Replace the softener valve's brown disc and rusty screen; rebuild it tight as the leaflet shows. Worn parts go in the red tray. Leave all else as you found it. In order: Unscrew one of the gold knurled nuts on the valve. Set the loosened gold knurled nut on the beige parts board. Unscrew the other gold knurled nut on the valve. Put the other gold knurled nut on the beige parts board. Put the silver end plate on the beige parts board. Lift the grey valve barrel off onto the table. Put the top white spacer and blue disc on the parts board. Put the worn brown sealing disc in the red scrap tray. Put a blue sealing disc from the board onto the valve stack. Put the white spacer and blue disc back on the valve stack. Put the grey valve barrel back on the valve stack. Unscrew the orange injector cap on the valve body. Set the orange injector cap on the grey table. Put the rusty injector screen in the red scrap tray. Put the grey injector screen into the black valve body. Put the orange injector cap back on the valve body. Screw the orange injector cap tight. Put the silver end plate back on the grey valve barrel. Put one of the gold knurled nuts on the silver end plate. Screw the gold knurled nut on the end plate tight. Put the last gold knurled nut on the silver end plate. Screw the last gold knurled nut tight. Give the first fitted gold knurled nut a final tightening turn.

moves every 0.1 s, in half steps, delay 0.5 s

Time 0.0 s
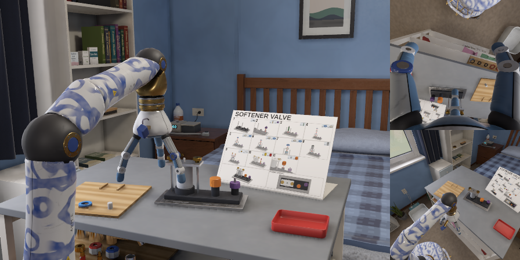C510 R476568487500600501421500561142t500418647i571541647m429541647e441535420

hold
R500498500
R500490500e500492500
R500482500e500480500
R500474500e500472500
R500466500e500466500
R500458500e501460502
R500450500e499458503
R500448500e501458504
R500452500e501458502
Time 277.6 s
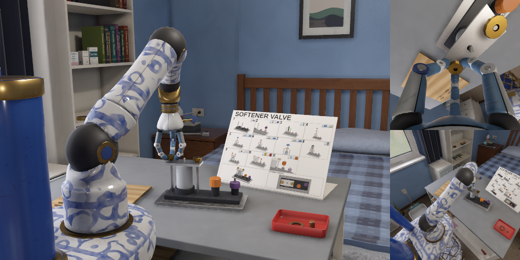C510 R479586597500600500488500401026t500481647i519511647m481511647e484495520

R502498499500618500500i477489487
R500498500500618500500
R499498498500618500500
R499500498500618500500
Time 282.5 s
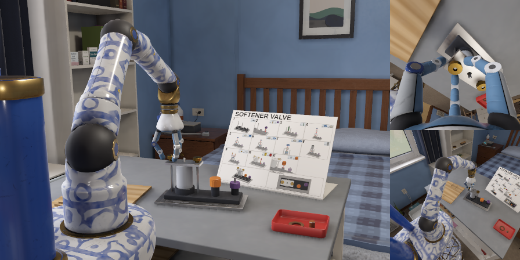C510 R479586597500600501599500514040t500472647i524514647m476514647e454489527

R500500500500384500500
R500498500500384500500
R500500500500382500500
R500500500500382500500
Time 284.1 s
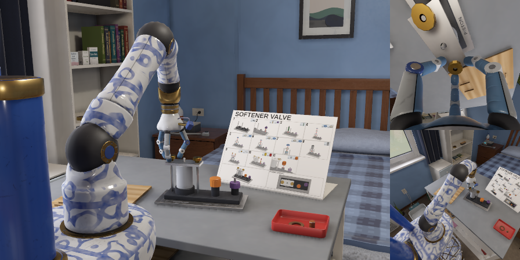C510 R479586597500600500409500459040t500472647i524514647m476514647e476492522

R500500500500476500500
hold
R502500499501500502500
hold
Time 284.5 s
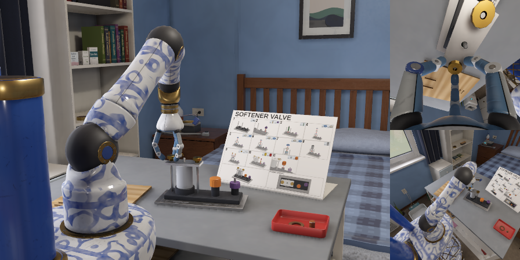C510 R479586597500600500482500402040t500472647i524514647m476514647e484496520

hold
R498498501t500503500i497498500m503498500
R498500501499502498500t500505500i495497500m505497500
R498500501499504498500t500505500
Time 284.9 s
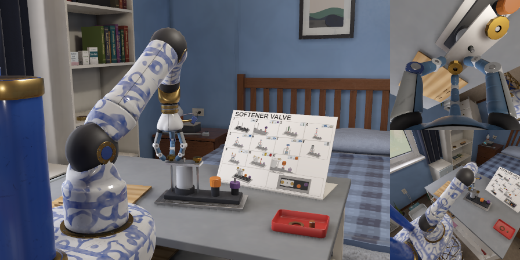C510 R479586597500600500493500400040t500472647i524514647m476514647e485496520

R498500501500504500500t500505500i495497500m505497500
R500498500500504500500t500505500i495497500m505497500
R502500499500504500500t500505500i499499500m505497500
R500500500500506500500t500503500i500500499m501500499
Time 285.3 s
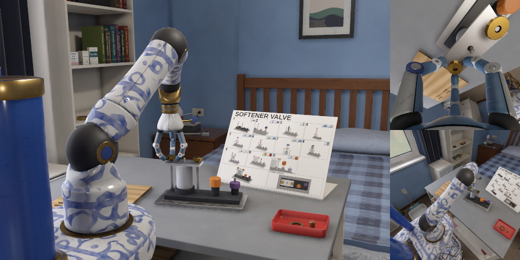C510 R479586597500600500492500400035t500474647i522513647m478512647e485496520

R500500500500516500500t500506497i489494495m510495495
R502500499500554500500t500512494i481490490m517490490
R502500499500594500500t500512494
R500500500502614499500t500513494i481491491m518490491
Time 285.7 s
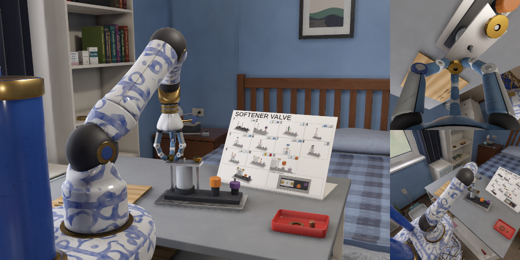C510 R479586597500600500489500401027t500479647i519511648m481510648e484496520

R502498499502618499500t500514493i480490489m520490489
R502498499500618500500t500516493i477489488m522489488
R502498499500618500500t500516492i477488487m523489487
R499498498500618500500
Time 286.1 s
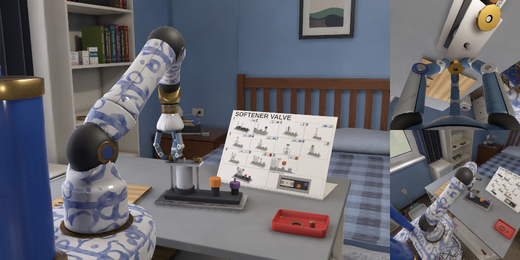C510 R479586597500600500453500412025t500481646i518510647m482509646e482494521

R499498498500618500500
R499498498500618500500
R499498498500618500500
R499498498500618500500
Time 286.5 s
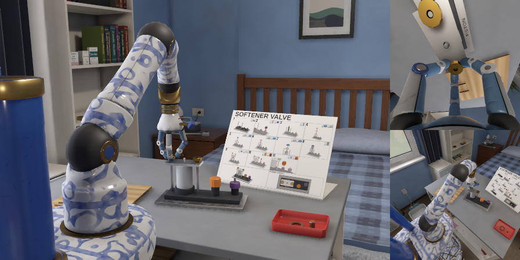C510 R479586597501600501402501481024t500481646i518510647m482509646e475492522

R497498500500618500500
R497498500500618500500
R497498500500618500500
R497498500502616499500
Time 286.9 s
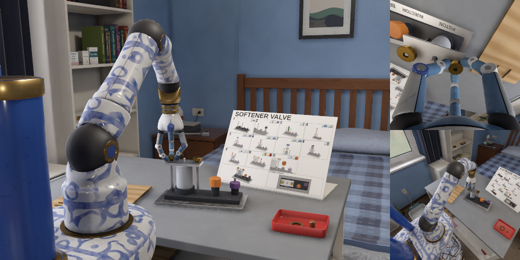C510 R479586597500600500416500554024t500481646i518510647m482509646e471490523

R497498500502616499500
R498498501500618500500
R498498501500618500500
R498498501500618500500i476489487m524490487
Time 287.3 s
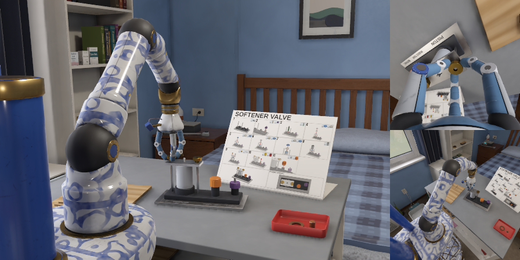C510 R479586597500600500500500600024t500481646i518510647m482509646e463489525

R498498501502618499500
R500498503502618499500
R500498503500618500500
R501498502500618500500
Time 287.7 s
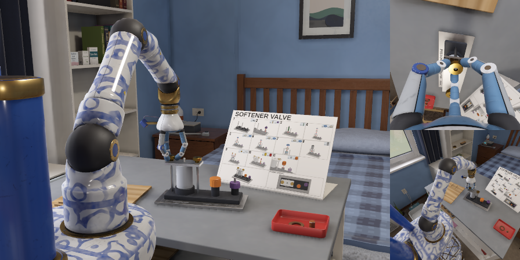C510 R479586597500600500576500565024t500481646i518510647m482509646e457489526

R501498502502618499500
R500498500502618499500
R500498500500618500500
R503500500500618500500
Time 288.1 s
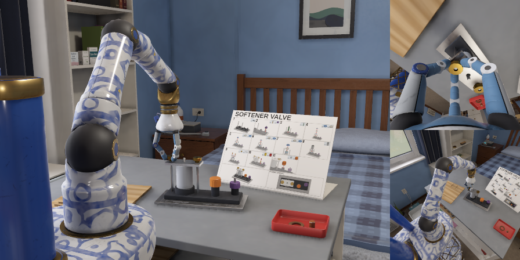C510 R478586597500600500600500493024t500482646i518510647m482509647e453490527

R503498500500618500500
R502498499500616500500
R502500499500610500500m524491487
R502498499500570500500
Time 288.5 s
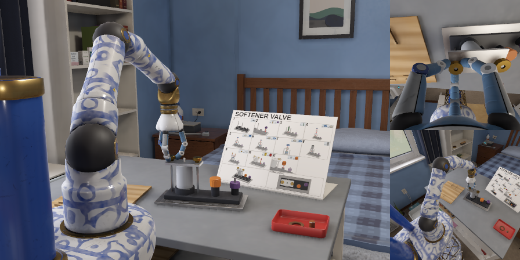C510 R478586597500600501549500413024t500482646i518510647m483510647e446492530

hold
R500498497500504500500
hold
hold
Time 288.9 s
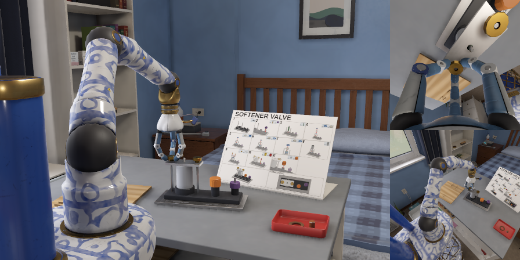C510 R479586597500600501466501406024t500482646i518510647m483510647e440494532

R500498497500498500500t500512495i481492491m518492491
R500498497500494500500t500504498i493497497m507497497
R499498496500492500500t500499500i501500500m499500500
R500498497500484500500t500499500i501501500m499501500
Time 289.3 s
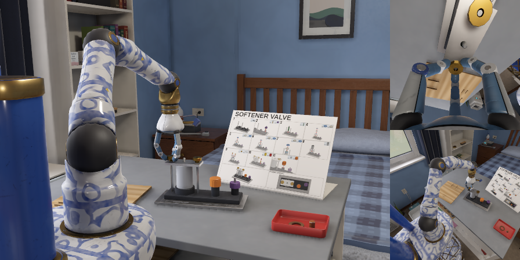C510 R479586597500600501456500410024t500482646i518510647m483510647e440495532

R499500498499446498500t500499500i502501500m499502500
R499500498500404500500t500499500i502501500m499502500
R500500500500386500500t500495500i505503500m496503500
R500498500500382500500t500493500m495503500
R500498500500382500500
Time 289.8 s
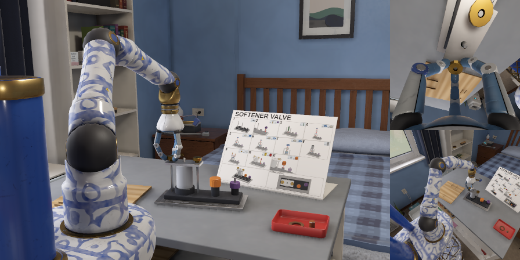C510 R479586597500600501460500408027t500479647i519510647m481510647e440494532

R500498500500382500500t500497500
R500500500500382500500
R500500500500382500500t500501500
R502498499498382501500
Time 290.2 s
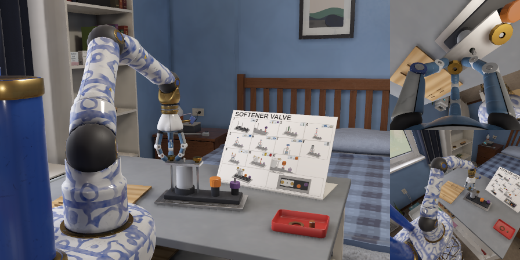C510 R479586597500600500527500404034t500476647i522512647m479512647e445492530

R500498500498382501500
R500500500500382500500
R500500500500382500500
R500500500498382501500
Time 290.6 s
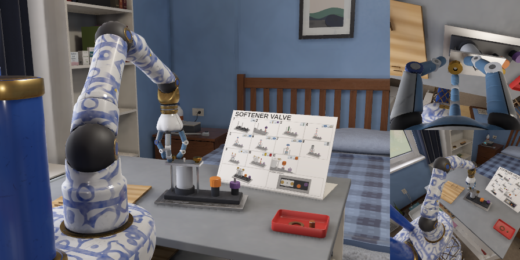C510 R479586597501600501592500460041t500471647i525514647m476514647e451490528

R500500500498382501500
R500500500500382500500
R502498499500382500500
R502498499498382501500
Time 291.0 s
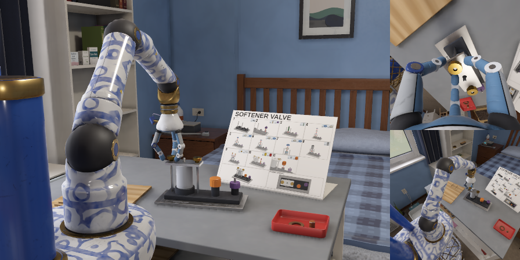C510 R479586597501600501589499546040t500472647i525514647m476514647e457489526

R500500500498382501500
R500500500500382500500
R500500500500382500500
R500500500500382500500
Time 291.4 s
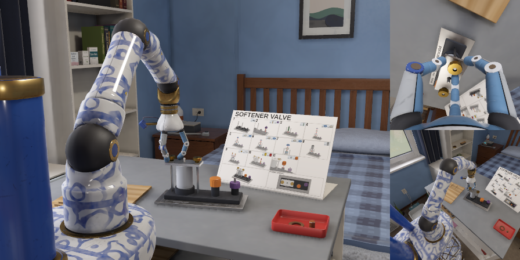C510 R479586597501600501521499598040t500472647i525514647m476514647e463489525

R500500500500382500500
R500500500500384500500
R500500500500382500500
R500500500500382500500
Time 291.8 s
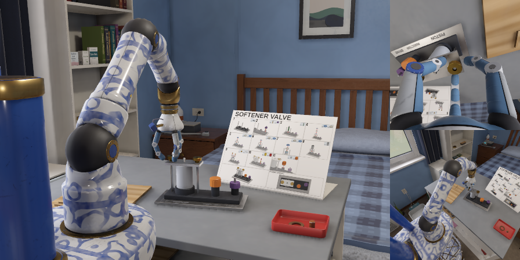C510 R479586597501600501438500579040t500472647i525514647m476514647e469490523

R500500500500382500500
R500498500500382500500
R500500500500382500500
R500500500500382500500
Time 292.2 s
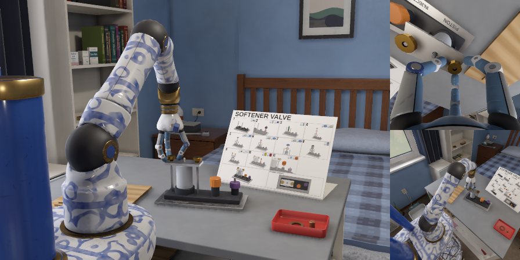C510 R479586597500600501400500503040t500472647i525514647m476514647e475491522

R500500500500390500500
R500500500500432500500
R500500500500476500500
R499500498500496500500
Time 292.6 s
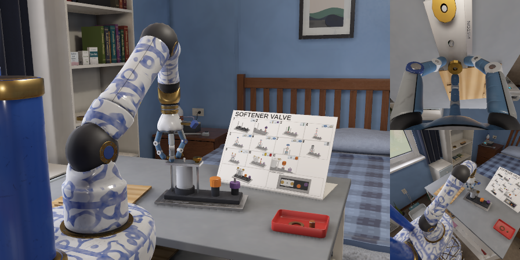C510 R479586597500600501426501432040t500472647i525514647m476514647e480493521

hold
Rt500503500i497498500m503498500
R500500500500502500500t500505500i495497500m505497500
Rt500506500i495497500
